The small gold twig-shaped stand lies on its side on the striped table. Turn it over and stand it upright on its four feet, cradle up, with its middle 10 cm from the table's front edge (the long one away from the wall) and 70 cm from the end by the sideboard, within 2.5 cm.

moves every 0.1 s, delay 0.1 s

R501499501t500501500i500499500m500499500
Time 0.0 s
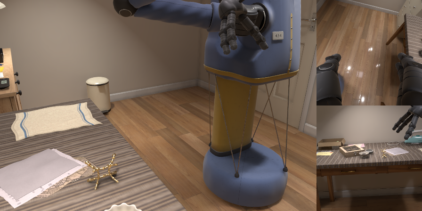C522 R576538471530580449419493442152t500408677i515590678m485590678e467504573

R498498498503500497500t500509500i500491500m500491500e500496511
R493498493507501493500t500512500i500488500m500488500e500488520
R485498486513502488500t500511500i500489500m500489500e499488520
R478498480518503482500t500509499i500490499m500490499e499499511
R472499475520503478500t500507499i500489499m500489499
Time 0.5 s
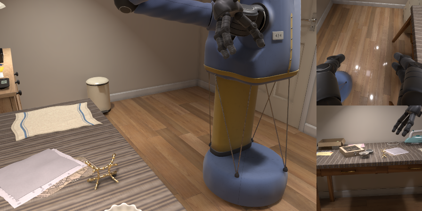C522 R572538467540582460418512444135t500420677i515578679m485578679e467500577

R468501473520502476500t500506500i500489500m500489500
R466501473520501476500t500506500i500488500m500488500
R465502474519500477500t500507500i500488500m500488500
R463504474517500478500t500508500i500488500m500488500e501509480
R462505473516500479500t500508500i500495500m500495500e503507473
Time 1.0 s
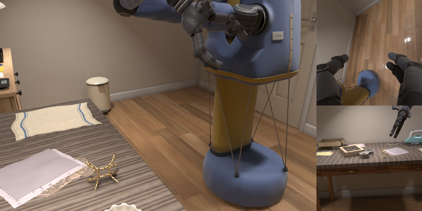C522 R554538453573567487435564460106t500431677i515560678m485560678e467504574

R462506475514500482500t500509500i500495500m500495500e506501469
R465507477512499486500t500509500e506494467
R472506482509499489500t500502500i500499500m500499500
R479505486506499493500t500504500i500494500m500494500
R483504490504500496500t500501500i500499500m500499500
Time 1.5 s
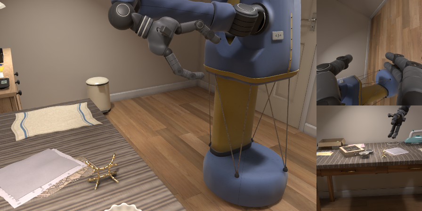C522 R535542441590544500458587477091t500441677i515554678m485554678e469504560

R486503492503500497500t500504500
R489503494502500498500t500505500i500498500m500498500
R490503494502500499500t500512500i500491500m500491500
R490503494502500499500t500501500i500501500m500501500
R490504494502500499500
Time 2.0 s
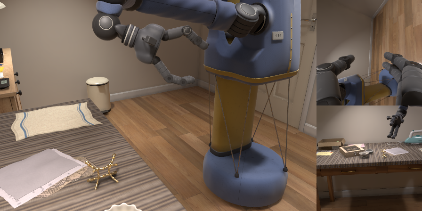C522 R528544437592539502462591481076t500449677i515548678m485548678e473496551

R489504494502499500500e511473486
R487504493t500498500e513473486
R485505493501500501500e513479485
R485506492501500502500e511484484
R485506491501500503500e511486484
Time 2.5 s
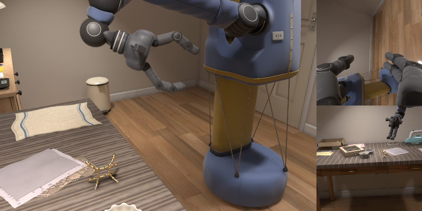C522 R520547432592539505462591484085t500446677i515553678m485553678e479484544

R485506492501499504500e511487483
R485506492500499504500e512490484
R486506492500499505500e511492483
R487506492499499506500e511493483
R487506491499498506500e512494481
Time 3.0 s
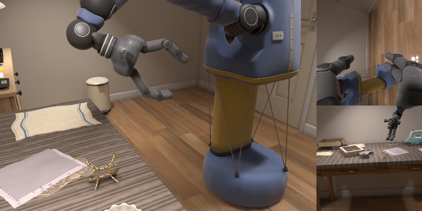C522 R512552427588546508456588484085t500446677i515553678m485553678e485475537

R487506491499498507500e512494480
R487508491500498508500e514494479
R487508491499498509500
R488507491499497509500
R488507490499496510500
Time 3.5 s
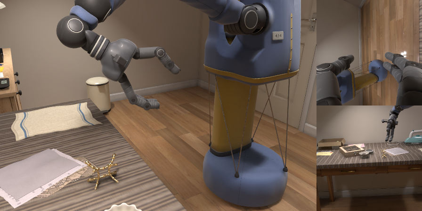C522 R504557421581558512445581481085t500446677i515553678m485553678e492469528

R488508489499496510500
R487508489499496511500
R487508489499496512500
R489509488499495513500
R489510488499494513500
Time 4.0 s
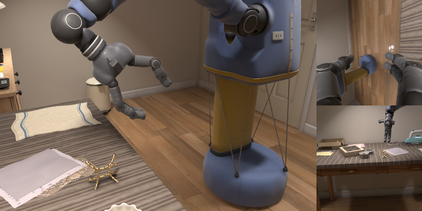C522 R497562415567572518432569475085t500446677i515553678m485553678e504464515

R488510487499493513500
R488511486500493514500
R488512485500493515500
R488513484499492516500
R487513483499491516500
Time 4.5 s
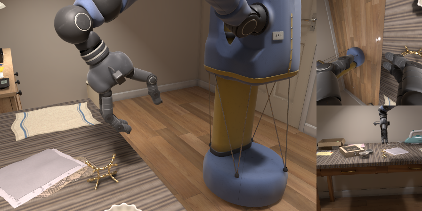C522 R489570407544586526421551465085t500446677i515553678m485553678e520462498

R488513483500490517500
R488514482500489517500
R488515481500488518500
R487515480501488518500
R488515481501488517500
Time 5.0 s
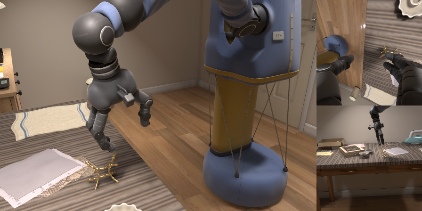C522 R481578397510594532418526449085t500446677i515553678m485553678e540467480

R488514483500489516500
R491511487500491513500
R494506491500493510500
R496503495500495506500
hold
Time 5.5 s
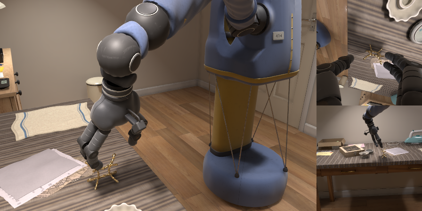C522 R475585389483593534424510436085t500446677i515553678m485553678e556476468

hold
hold
hold
R501498501
R501497501t500505500i500495500m500495500
R502492500t500504500i500497500m500497500
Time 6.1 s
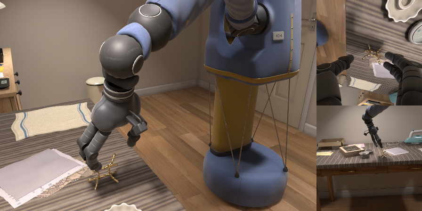C522 R475585388482592534424509435085t500446677i515553678m485553678e558476467

R502486497t500512499i500491500m500491500
R500480493500501500500t500503500i500497500m500497500
R496481492t500511498i500491499m500491499
R491498497500502500500t500496500i500501500m500501500
R488517505i500502500m500502500
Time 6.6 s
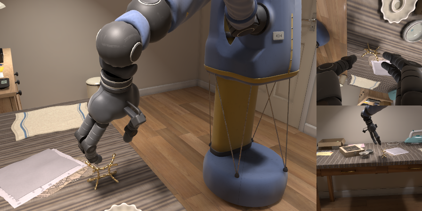C522 R474579385482592534424509436069t500454676i515546678m485546678e557477467

R489528510
R493529512
R496527512
R497524511
R497521510
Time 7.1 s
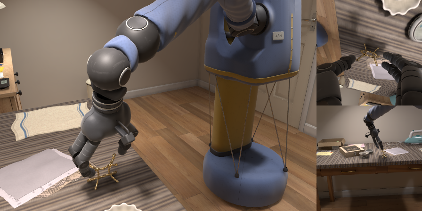C522 R469592389483592534423509437074t500451676i515547678m485547678e553483466

R497517508
R498512507
R499507505
hold
hold
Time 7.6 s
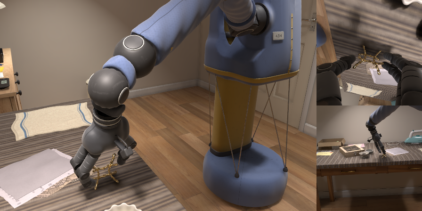C522 R467601392483592534423509437075t500450676i515548678m485548678e552486466

hold
hold
R501498502
R501497503
R502496503
hold
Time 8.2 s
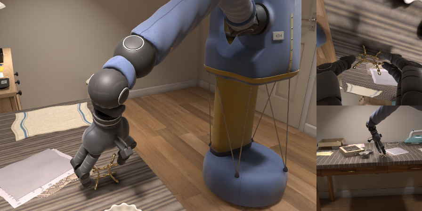C522 R467601393483592534423509437075t500450676i515548678m485548678e552486466

hold
hold
R500498500t500507500i500493500m500493500
R500498500t500512500i500488500m500488500
R501499500t500512500i500488500m500488500
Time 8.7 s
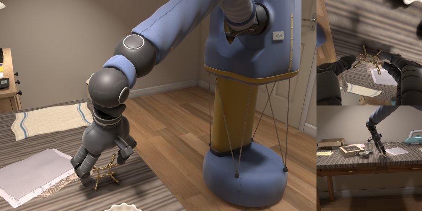C522 R467601392483592534423509437069t500453676i515545678m485545678e552485466

R501499500t500512500i500488500m500488500
R501498500t500512500i500488500m500488500
Rt500512500i500488500m500488500
Rt500511500i500489500m500489500
Rt500504498i500499499m500496498
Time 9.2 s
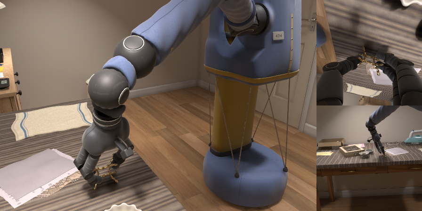C522 R467601392483592534423509437036t500470677i515527678m485530679e552486466

Rt500509496i500497498m500491497
Ri500498498m500490496
Rt500509498i500496499m500489497
hold
Rt500505499i500499500
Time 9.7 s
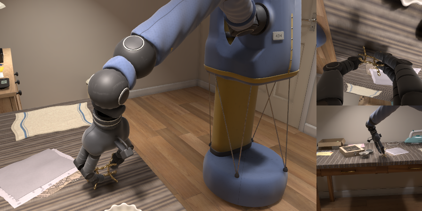C522 R467601392483592534423509437031t500472676i515522676m485531678e552486466

Rm500490498
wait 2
R501491501t500507498m500489497
R501484501499500501500t500508498i500499500m500488497
R504477502495501502500
R506474504491503504500m500487497
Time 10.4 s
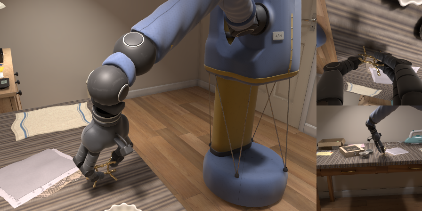C522 R467599392483593534423508437031t500472676i515521676m485530678e553484466

R507476505486505505500t500511497i500497499m500485496e514463510
R507482505482506506500t500513496i500496499m500484496e515461512
R507487505478507506500t500515495i500494498m500482495e511458517
R507489506476508505500t500516494i500494498m500480494e506458522
R507491507475508504500t500517494i500494498m500478493e499461525
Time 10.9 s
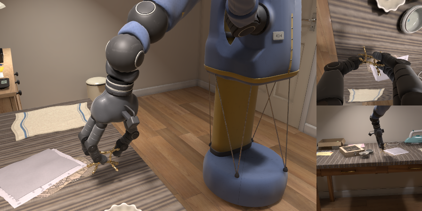C522 R470589393475597509418484446027t500474676i515517675m485531679e561459474

R507493507474508503500t500518494m500477493e493466526
R508495506473508502500t500516495i500495499m500476493
R508497505472508501500m500475492
R507499506472507500500t500516494
R506500506472507499500t500517494i500498500m500474492
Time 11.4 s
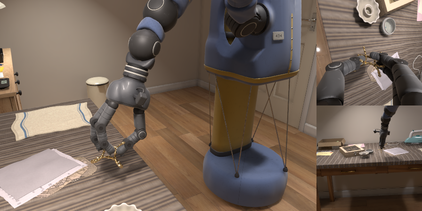C522 R474587394468589467413459473019t500478675i515510673m485530678e559439489

R506502506471506497500
R507503506471505496500
R506505506471504494500t500515495i500501500m500474492e450517517
R506507505471503494500t500513495m500477493e446527513
R506512504471502493500t500512496i500502501m500478494e442538510
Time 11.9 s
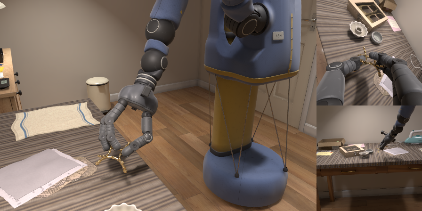C522 R477588396467564431409458505018t500478675i515508673m485530679e540437502

R506515504473501493500t500512496i500502501m500479494
R504519504479500494500t500511496i500502501m500477493
R503520503485499496500
R502516502491499498500t500511496i500502500m500478493
R500511502
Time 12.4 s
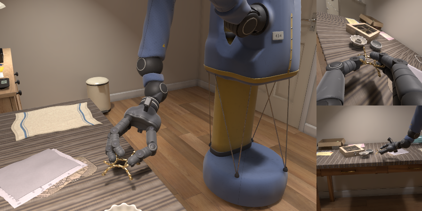C522 R480597397470535411406474521020t500477676i515510674m485530679e517456506

R500504501
hold
Rt500513496i500499500m500477493
R500498501
hold
hold
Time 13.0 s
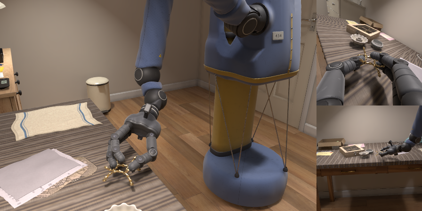C522 R480600397471532410406475522021t500477676i515511674m485529679e514461505

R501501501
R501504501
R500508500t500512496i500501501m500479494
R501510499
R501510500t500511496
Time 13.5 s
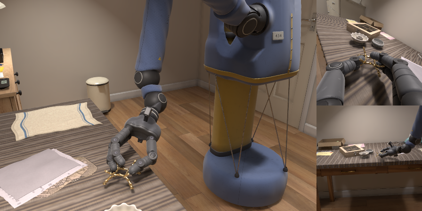C522 R480603397471532410406475522021t500477676i515511674m485529679e512463505

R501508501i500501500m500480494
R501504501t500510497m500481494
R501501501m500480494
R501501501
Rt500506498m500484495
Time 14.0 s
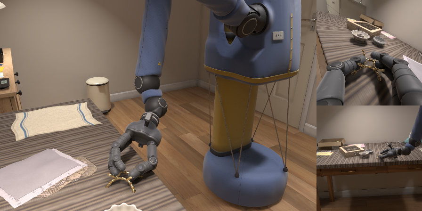C522 R481606396470532410406475522017t500480675i515512675m485527678e510467504

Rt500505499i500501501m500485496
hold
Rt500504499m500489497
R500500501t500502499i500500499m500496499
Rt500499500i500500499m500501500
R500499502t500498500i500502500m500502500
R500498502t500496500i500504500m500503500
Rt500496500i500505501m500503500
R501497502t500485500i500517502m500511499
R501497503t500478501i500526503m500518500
